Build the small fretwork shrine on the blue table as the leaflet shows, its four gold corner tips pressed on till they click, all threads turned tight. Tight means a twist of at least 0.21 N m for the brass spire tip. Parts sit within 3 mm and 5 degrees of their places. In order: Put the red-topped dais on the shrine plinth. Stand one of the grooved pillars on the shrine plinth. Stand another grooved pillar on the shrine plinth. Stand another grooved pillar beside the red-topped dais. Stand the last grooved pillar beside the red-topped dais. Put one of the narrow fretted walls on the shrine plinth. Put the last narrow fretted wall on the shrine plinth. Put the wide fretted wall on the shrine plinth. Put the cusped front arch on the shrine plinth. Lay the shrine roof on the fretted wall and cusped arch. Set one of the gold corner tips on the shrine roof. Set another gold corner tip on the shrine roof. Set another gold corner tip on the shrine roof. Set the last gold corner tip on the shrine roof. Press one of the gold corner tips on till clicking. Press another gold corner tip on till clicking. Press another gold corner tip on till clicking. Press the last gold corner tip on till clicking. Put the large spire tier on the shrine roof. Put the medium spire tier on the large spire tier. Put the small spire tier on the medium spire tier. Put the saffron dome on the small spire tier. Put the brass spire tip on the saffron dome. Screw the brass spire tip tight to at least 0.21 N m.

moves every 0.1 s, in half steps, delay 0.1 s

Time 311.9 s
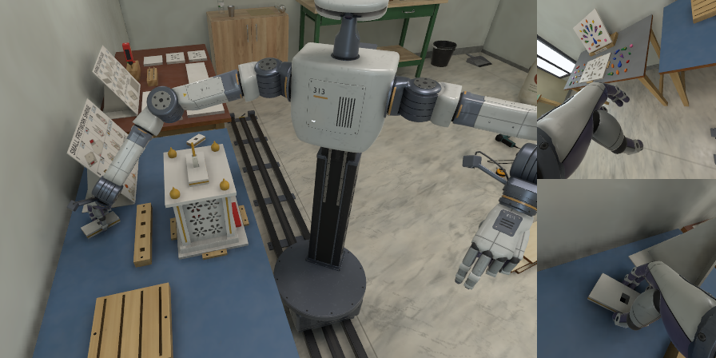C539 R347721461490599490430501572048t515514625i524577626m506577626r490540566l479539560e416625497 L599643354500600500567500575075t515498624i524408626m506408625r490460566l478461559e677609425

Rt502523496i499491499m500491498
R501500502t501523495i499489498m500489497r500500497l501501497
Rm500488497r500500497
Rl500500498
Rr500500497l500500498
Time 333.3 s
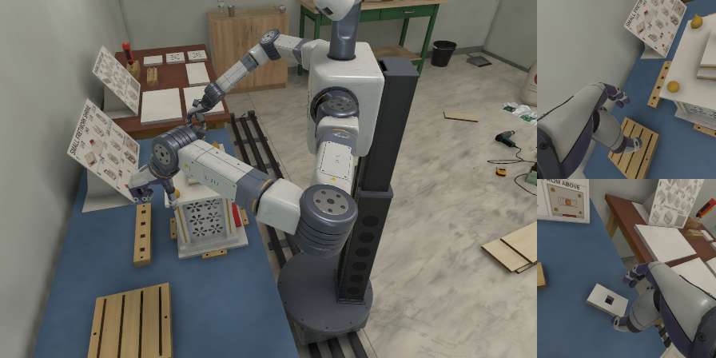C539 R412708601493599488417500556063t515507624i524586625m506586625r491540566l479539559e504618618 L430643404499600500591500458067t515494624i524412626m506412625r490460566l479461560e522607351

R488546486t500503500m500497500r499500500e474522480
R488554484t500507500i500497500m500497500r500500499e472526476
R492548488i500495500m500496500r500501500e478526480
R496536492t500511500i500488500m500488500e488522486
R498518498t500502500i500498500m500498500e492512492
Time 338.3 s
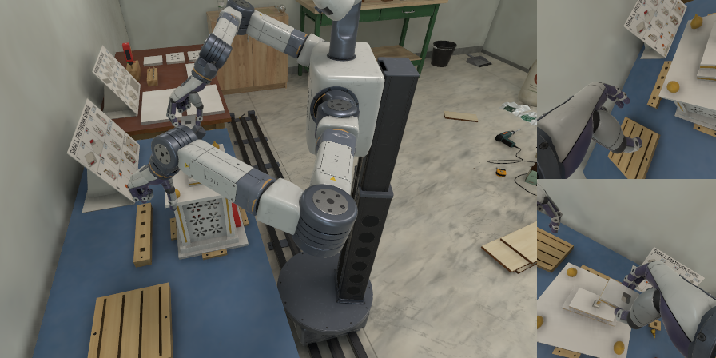C539 R439627469503599486402501482037t515521624i524573625m507573625r490543556l478542551e472577565 L430643404499600500591500458067t515494624i524412626m506412625r490460566l479461560e521607351

R504538472500490500500
R502532496
R500514502
Re502496500
hold
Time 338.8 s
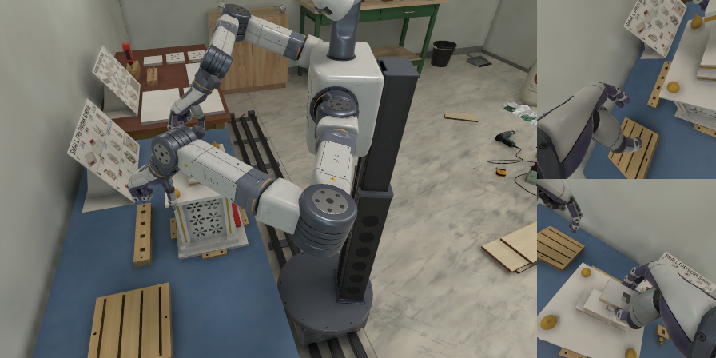C539 R440633463504599486403501476037t515521624i524573625m507573625r490543556l478542551e470580559 L430643404499600500591500458067t515494624i524412626m506412625r490460566l479461560e522607351

hold
hold
R500504500t503521495i499490498m499489497r499500499
R502506500498498498500
R504506500
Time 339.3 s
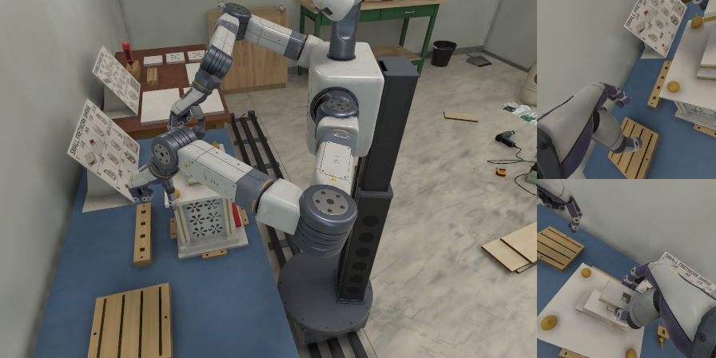C539 R441633463504599486403501476037t516521624i524573625m506573625r490543556l478542551e470580559 L430643404499600500591500458067t515494624i524412626m506412625r490460566l479461560e522607351

R502504500
R500514500
R500528500
R500548500
R500558500
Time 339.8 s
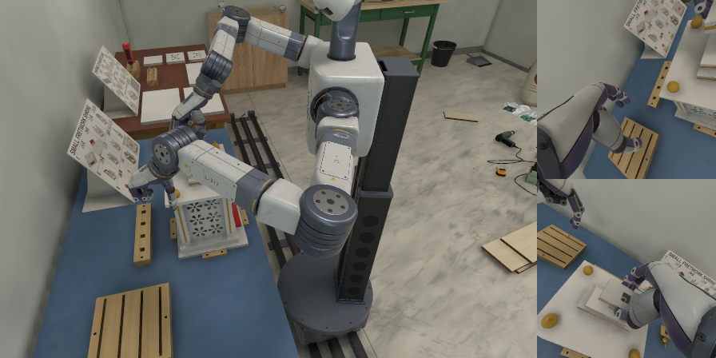C539 R441637463505599486403501475037t517521624i523573625m506573625r489543556l478542550e469582560 L430643404499600500591500458067t515494624i524412626m506412625r490460566l479461560e522607351

R500552500e494520500
R500538500
R500530500t500521495
R502528500
R500524500
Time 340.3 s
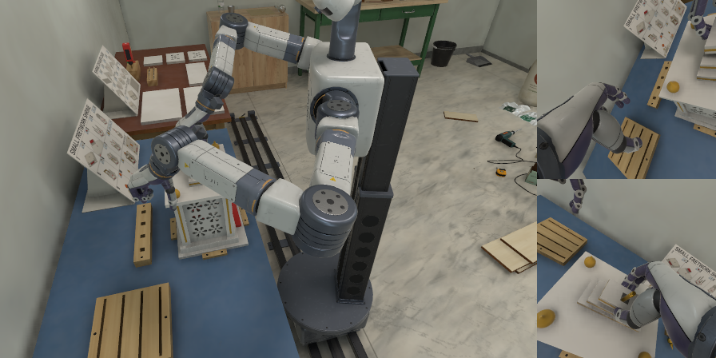C539 R441649463505599486403501475037t516521624i523573625m506573625r489543556l478542550e468587559 L430643404499600500591500458067t515494624i524412626m506412625r490460566l479461560e521608351

R500518500
R500510500
hold
R500508500
hold
hold
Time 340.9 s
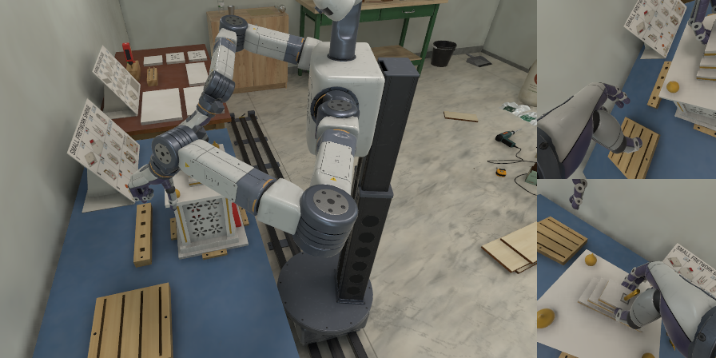C539 R441651463505599485403501475037t516521624i523573625m506572624r489543556l478542550e467589559 L430643404499600500591500458067t515494624i524412626m506412625r490460566l479461560e521608351

R500506500t500511498i500496499m500495499
R500504500t500499500i500499500m500499500
Rt500498500i500502500m500502500
R500502500t500496500i500504500m500504500
R500490502t500491500i500510500m500510500r500499502l500499501
R500472504t500491500i500510500m500510500r501497503l501498505
R498446506500498500500t500494500i500506500m500506500r500498506l500499504
R498432512500494500500t499496500i500504500m500504500r500499504l501498504e514462516
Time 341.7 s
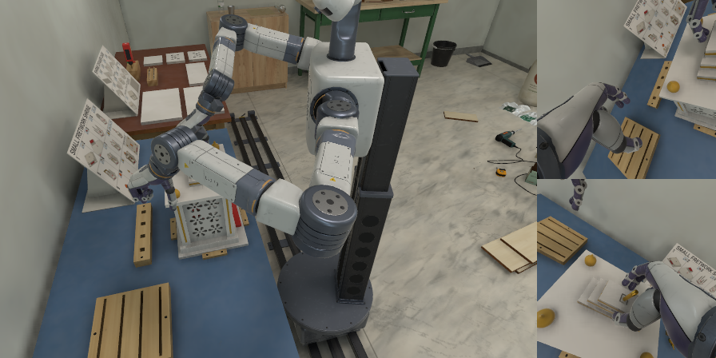C539 R441649463505599486403501475054t516512624i524582625m506581625r490541557l478541552e468588559 L430643404500600500591500458067t515494624i524412626m506412625r490460566l479461560e521608351

R497436538502488500500t500493500i500507500m500507501r500500503l501499504
R497456568504482500500r500500502l501499504
R495494590504480500500t500495500r500500502
R493528600502480502500r500500502
R495548600502482502500r500500502l500500501e533536598
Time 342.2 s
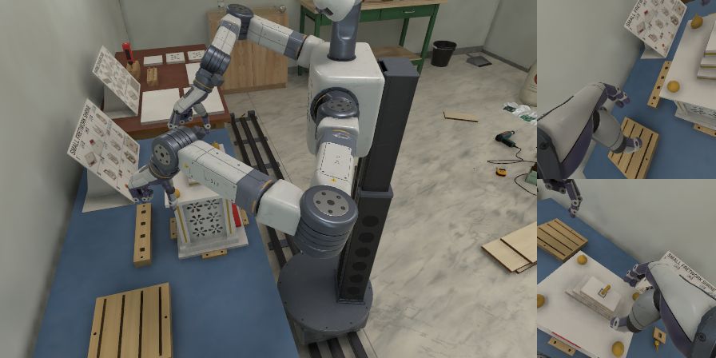C539 R440637475506599488406502465071t515504624i524590625m506590625r490540563l479539558e472583573 L430643404499600500591501458067t515494624i524412626m506412625r490460566l479461560e522608351

R495550600504482502500r500500502l500500501e539534595
R497550598504482502500r500500502e545534591
R497550600504482502500e551536589
R497550600502482500500e555536581
R495548600502482500500e559534577
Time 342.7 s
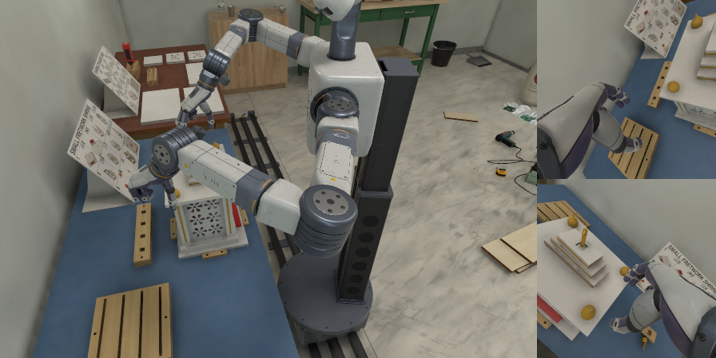C539 R439649501505600492413501450072t515503624i524590625m506590626r490540566l478539559e482593596 L430643404499600500591501458067t515494624i524412626m506412625r490460566l479461560e522607351

R495550600502482502500e561534569
R495548600504482502500e559530559
R495550600504482502500e559530553
R495548600502480502500e559526547
R497550600502480502500
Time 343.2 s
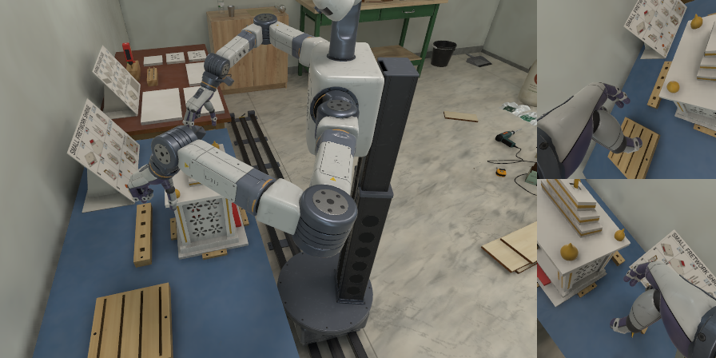C539 R437662526505600495422501437072t515503624i524590625m506590626r490540566l478539560e497601613 L430643404499600500591500458067t515494624i524412626m506412625r490460566l479461560e522607351

R495548600502482504500
R495548600504482504500
R495550600504482504500
R497554596502480502500
R497562592502480502500
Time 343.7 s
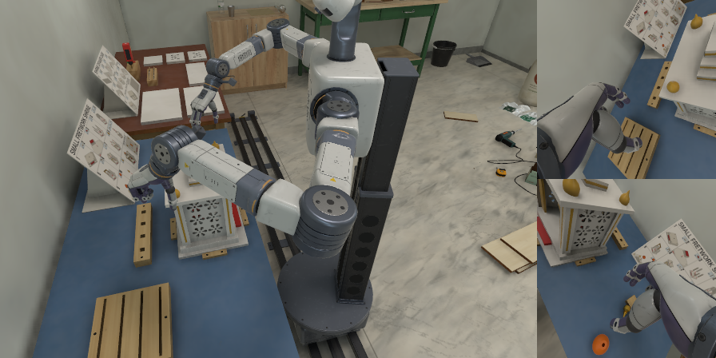C539 R436674551503600497434500425072t515503624i524590625m506590626r490540566l478539560e511608622 L430643404499600500591500458067t515494624i524412626m506412625r490460566l479461560e521608351

R495574582502480504500e516526506
R497584568502482504500
R497596550502482504500
R498600536502482502500
R500586520502486502500
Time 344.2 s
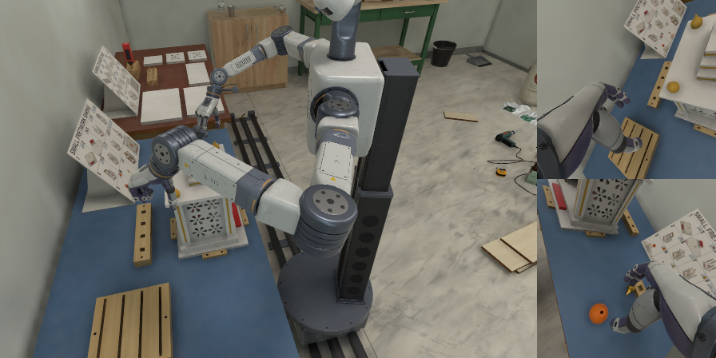C539 R435694571501600499447500415072t515503624i524590625m506590626r490540566l478539560e514617624 L430643404499600500591500458067t515494624i524412626m506412625r490460566l479461560e521607351

R500564510502490502500
R500534504
R500512500
hold
hold
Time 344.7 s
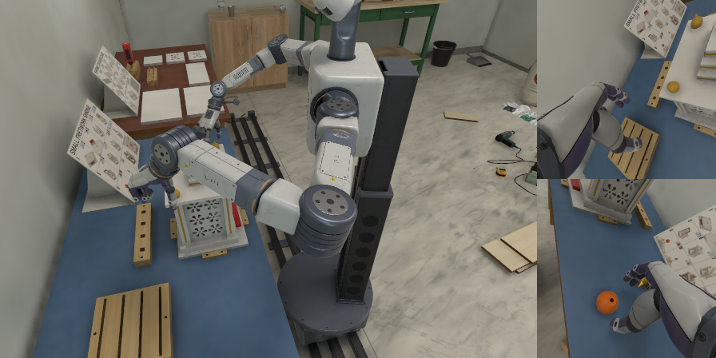C539 R435707574500600500453500412072t515503624i524590625m506590626r490540566l478539560e512624621 L430643404499600500591500458067t515494624i524412626m506412625r490460566l479461560e521608351

R504514498t500503500i500497500m500499499
R508530496t500510500i500494500m500495499r500500499l500500499e498502498
R512548494502500500500t500504501i500496501m500498500r500501500l501500500
R510556496t500510500i500494500m500494500r500500498l501501498
R506552496t500508500i500490500m500491501r500500501l500500501
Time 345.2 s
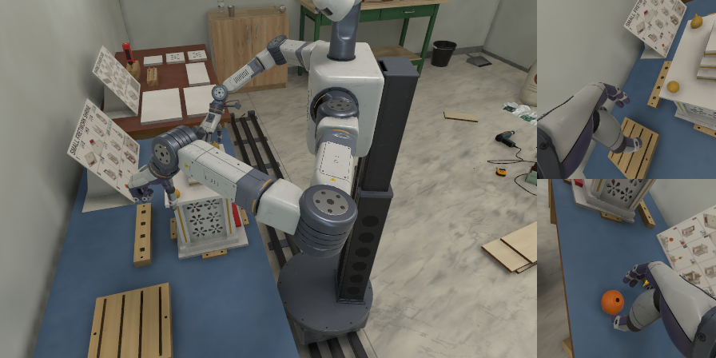C539 R436713573500600500453500412062t515509625i524586625m506587625r490540565l478539559e511625621 L430643404499600500591500458067t515494624i524412626m506412625r490460566l479461560e521608351

R502536498t500501500i500499500m500499500
R500518500500500502500t500509499i500494500m500494499r500500499l500500499
Rt501517497i499491499m500491498r500500497
Rt501521496i499488499m500488498
R500500500t501518496i499488498m500489498r500500497l501501497
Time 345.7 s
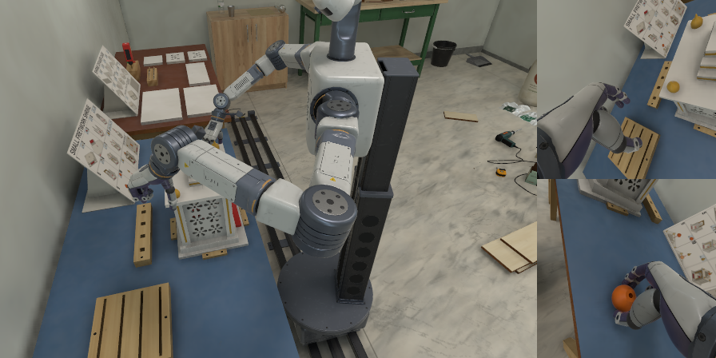C539 R437721572500600501453500412045t515519624i524578625m506579624r490540564l479539558e510629619 L430643404499600500591500458067t515494624i524412626m506412625r490460566l479461560e521608351

Rt501518496r500500497
hold
Rt501519496r500500497l500500498
Rl500500498
hold
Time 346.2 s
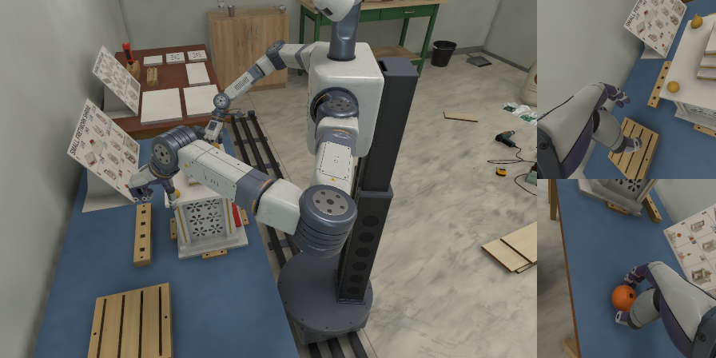C539 R437721573499600501453500412043t515519624i524576625m506577625r490540560l479540554e510629619 L430643404499600500591500458067t515494624i524412626m506412625r490460566l479461560e521608351

Rr500501498l500501498
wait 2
R500488500r500501498l500501498
R500470500
R500438496
R502410488500498500500t502519496r499502499
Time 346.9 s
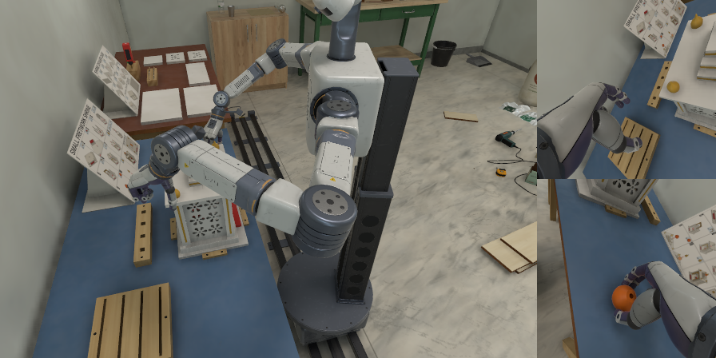C539 R437717572499600501453500412043t515519624i524576625m506577625r490542556l478542551e511628620 L430643404499600500591500458067t515494624i524412626m506412625r490460566l479461560e521608351

R502392476500496500500e512444516
R502394464500496498500
R501400448500496498500
R501410436500496500500
R501418422500494500500
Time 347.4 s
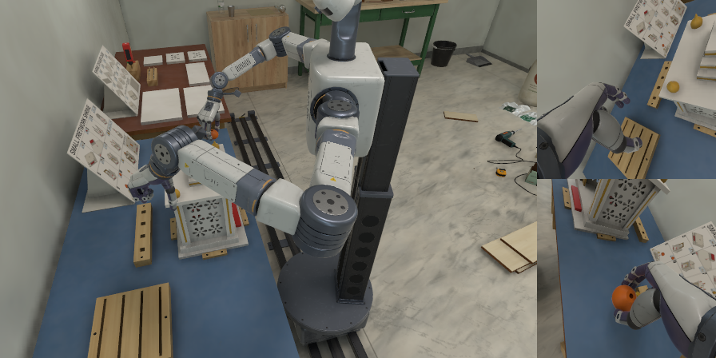C539 R437691564499600501456500410043t515519624i524576625m506577625r490543555l478542550e513616623 L430643404499600500591500458067t515494624i524412626m506412625r490460566l479461560e521608351

R503426412
R503432408500496500500e460468481
R503434406498496500500e454468475
R503436406498494500500e452470471
R503436406e452466467
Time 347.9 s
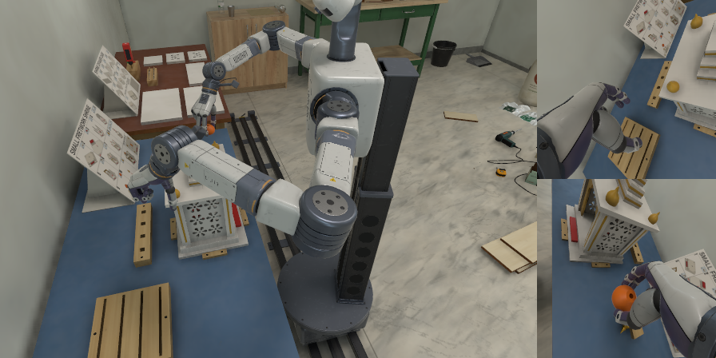C539 R438673541499600501459500409043t515519624i524576625m506577625r490543555l478542550e505609619 L430643404499600500591500458067t515494624i524412626m506412625r490460566l479461560e521608351

R503436406500496500500e449466461 Le500500500
R503436406500496500500e447466455
R501432404500494500500
R503438404
R501434404500496500500
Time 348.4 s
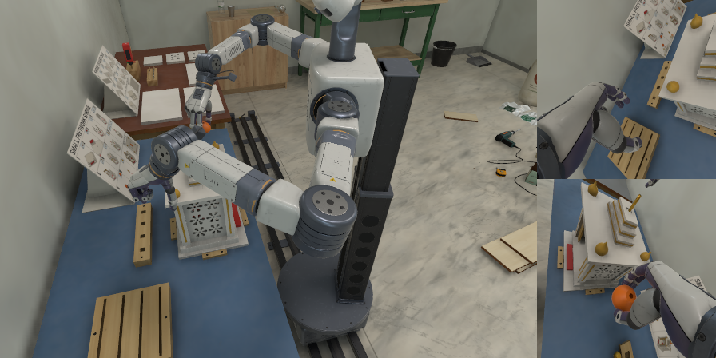C539 R439657518499600501463501407043t515519624i524576625m506577625r490543555l478542550e493600609 L430643404500600500591500458067t515494624i524412626m506412625r490460566l479461560e521608351

R503436406498496500500
R503436406498494500500e455458435
R503434406
R503436406500496502500
R503436406500496500500
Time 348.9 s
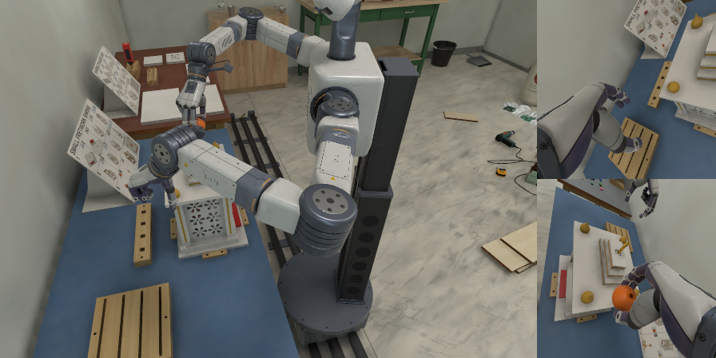C539 R440641494499600500467500406043t515519624i524576625m506577625r490543555l478542550e481590593 L430643404499600500591500458067t515494624i524412626m506412625r490460566l479461560e521607351

R503434404500496500500e469458418
R503440406500496500500e473462416
R503458404500494502500e477468416
R503486410500494502500
R501518438
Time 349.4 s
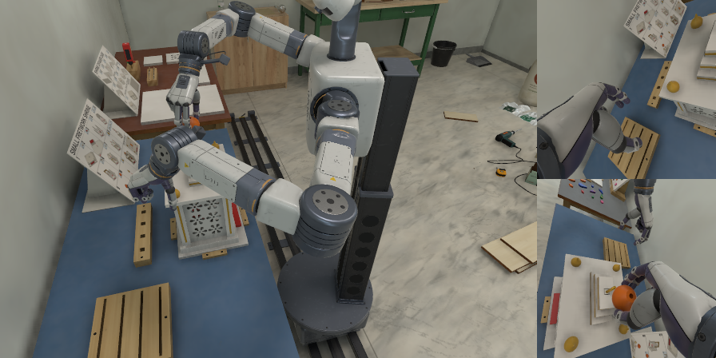C539 R441627470499600501471501404043t515519624i524576625m506577625r490543555l478542550e473581573 L430643404499600500591500458067t515494624i524412626m506412625r490460566l479461560e521607351

R500540472498498500500
R498532494
hold
hold
R502500500
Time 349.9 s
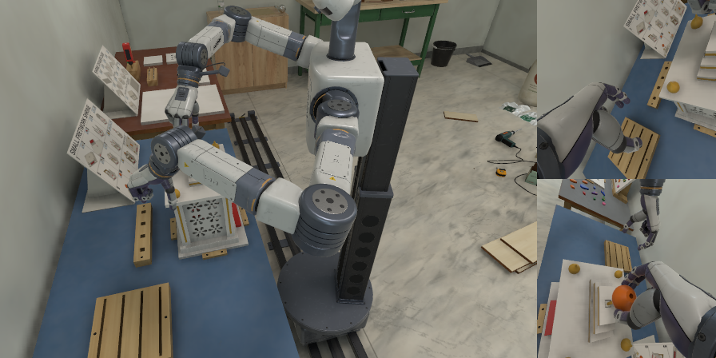C539 R441632464499600500472500404043t515519624i524576625m506577625r490543555l478542550e470583565 L430643404499600500591500458067t515494624i524412626m506412625r490460566l479461560e522607351

hold
R500504500
R500506502502500502500
R502506502
hold
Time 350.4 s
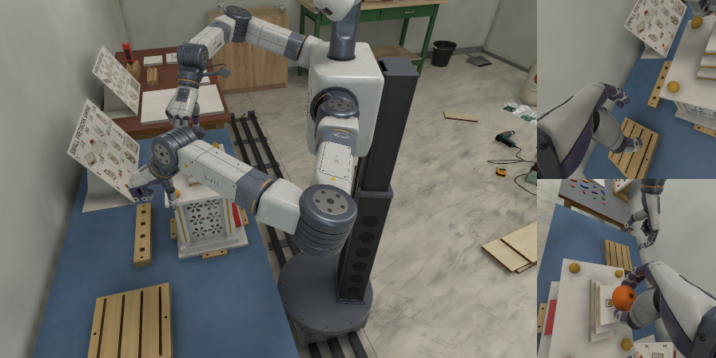C539 R441633464498600501472500404043t515519624i524576625m506577625r490543555l478542550e470583566 L430643404499600500591500458067t515494624i524412626m506412625r490460566l479461560e522607351

R502504498500500502500
R500508500
R500516500
R500524500
R500538500
